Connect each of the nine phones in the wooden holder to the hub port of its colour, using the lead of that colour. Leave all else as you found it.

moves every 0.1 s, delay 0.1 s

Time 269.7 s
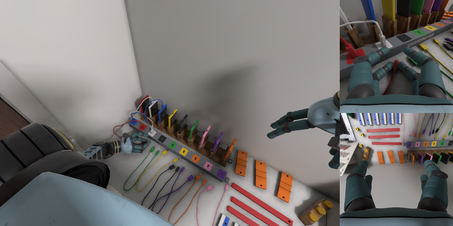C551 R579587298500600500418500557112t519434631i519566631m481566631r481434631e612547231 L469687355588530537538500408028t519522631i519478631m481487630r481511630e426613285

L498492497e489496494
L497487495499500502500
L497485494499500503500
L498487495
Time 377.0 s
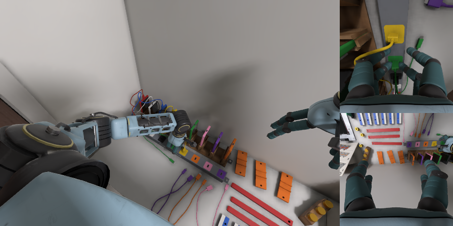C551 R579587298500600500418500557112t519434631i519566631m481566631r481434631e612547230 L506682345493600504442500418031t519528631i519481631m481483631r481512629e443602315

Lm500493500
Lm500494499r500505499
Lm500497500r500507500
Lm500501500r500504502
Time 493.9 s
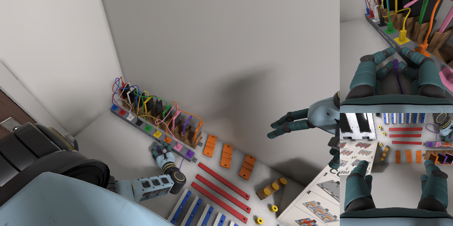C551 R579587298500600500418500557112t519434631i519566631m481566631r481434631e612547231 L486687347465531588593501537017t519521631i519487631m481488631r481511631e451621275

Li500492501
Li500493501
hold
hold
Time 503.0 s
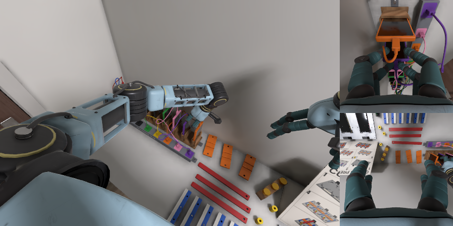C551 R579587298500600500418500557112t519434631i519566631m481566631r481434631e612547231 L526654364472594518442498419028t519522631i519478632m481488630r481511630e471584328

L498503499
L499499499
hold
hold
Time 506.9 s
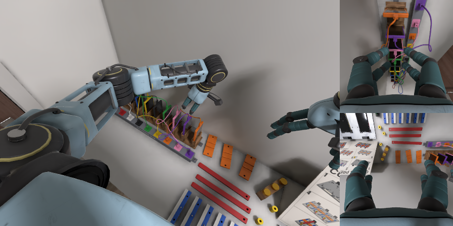C551 R579587298500600500418500557112t519434631i519566631m481566631r481434631e612547230 L522630365478597514444500417029t519522631i519477631m481480631r481520631e460575334

L494491488495492486500
L492489485494489481500
L490488482493487478500
L489487479493486476500
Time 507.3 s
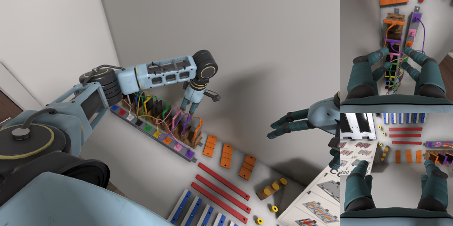C551 R579587298500600500418500557112t519434631i519566631m481566631r481434631e612547230 L520627360498600506455505411029t519522631i519477631m481480631r481520631e448576333

L488488476493485475500
L487490474493484475500
L487493471492483475500
L487497468492482476500
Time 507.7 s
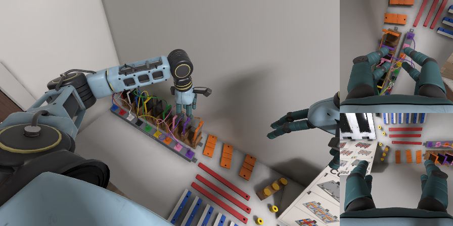C551 R579587298500600500418500557112t519434631i519566631m481566631r481434631e612547230 L517624351527596501475508403029t519522631i519477631m481480631r481520631e429577328

L486502465491481478500
L486505463490481480500
L488506466490483482500
L490506470492485485500
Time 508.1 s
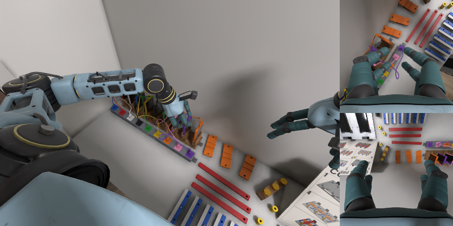C551 R579587298500600500418500557112t519434631i519566631m481566631r481434631e612547230 L513625340550586500499501400029t519522631i519477631m481480631r481520631e411570320

L492505477494488488500
L494504483496492491500
L497502490
L499501495499498498500
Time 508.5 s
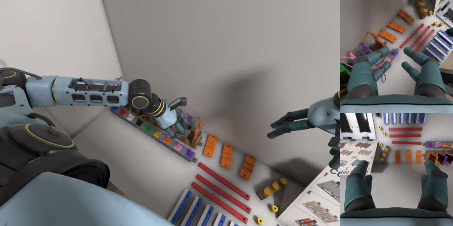C551 R579587298500600500418500557112t519434631i519566631m481566631r481434631e612547231 L511626333560580502510494401029t519522631i519477631m481480631r481520631e405564316

hold
hold
hold
L499499498
hold
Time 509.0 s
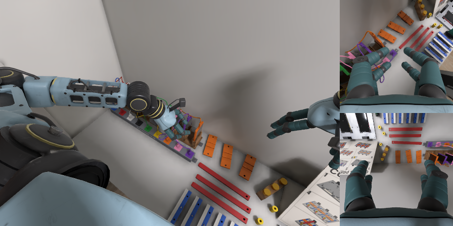C551 R579587298500600500418500557112t519434631i519566631m481566631r481434631e612547230 L511626333561580502511494401029t519522631i519477631m481480631r481520631e405563316

hold
hold
hold
hold
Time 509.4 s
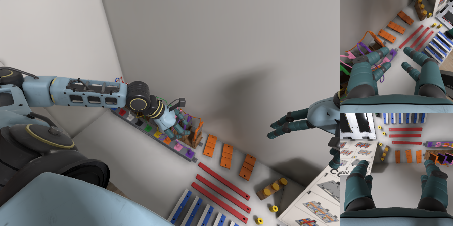C551 R579587298500600500418500557112t519434631i519566631m481566631r481434631e612547230 L511626333560580502511494401029t519522631i519477631m481480631r481520631e405563316

hold
hold
hold
hold
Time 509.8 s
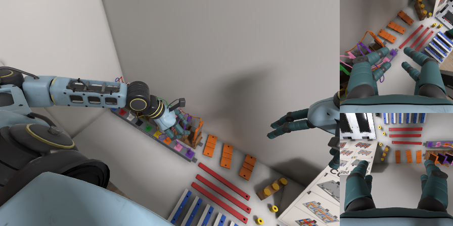C551 R579587298500600500418500557112t519434631i519566631m481566631r481434631e612547230 L511626333560580502511494401029t519522631i519477631m481480631r481520631e405563316

done
